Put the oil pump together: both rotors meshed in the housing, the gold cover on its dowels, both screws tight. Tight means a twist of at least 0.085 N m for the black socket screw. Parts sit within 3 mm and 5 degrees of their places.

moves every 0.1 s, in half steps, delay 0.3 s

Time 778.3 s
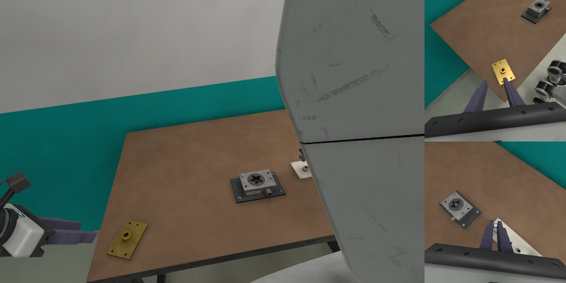C538 R566617385467587537574499567011e633604319 L413616321526586543586500449046e404596227

R488496497500506500500
R473494493500508500500
R452492485500516500500e474494520
R433492478500524500500e463486530
R420494475500528500500e455476538
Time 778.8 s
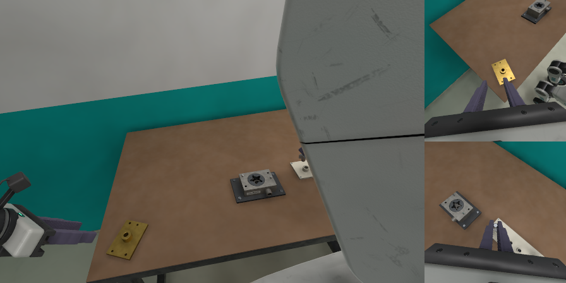C538 R565617384467587538576500565011e632604320 L414616321525586543586500449046e404596227

R410496472499528502500e447466544
R408500472499530502500e441458544
R411506470501530502500e431454542
R418508472501528502500e431456536
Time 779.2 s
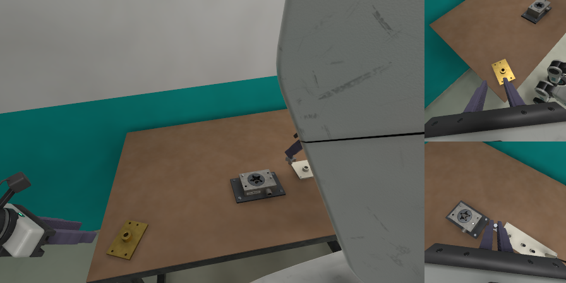C538 R551616380474587543585499552011e624601326 L413616321525586543586500449046e404596227

R429512477499526502500e435460528
R456518486499516502500e461466517 L500500500
R483522494500506500500e492480506
R499516498e504492501
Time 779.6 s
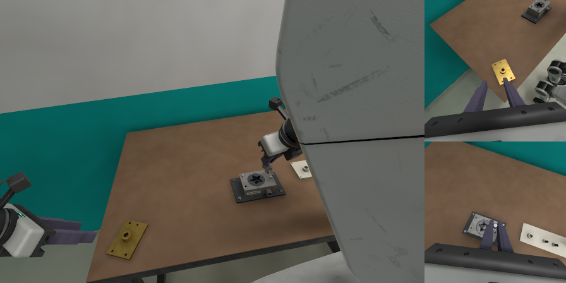C538 R532617374484586548595499532010e610592335 L413616321525586543586500449046e404596227

hold
hold
hold
hold
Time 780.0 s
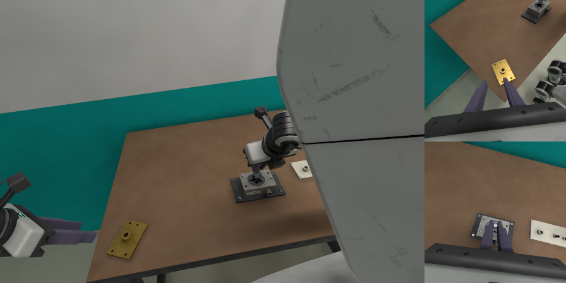C538 R526621372488586549597499524011e605587338 L414616321525586543586500449046e404596227

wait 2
R501512498
R501522498
R501524498
R501522498
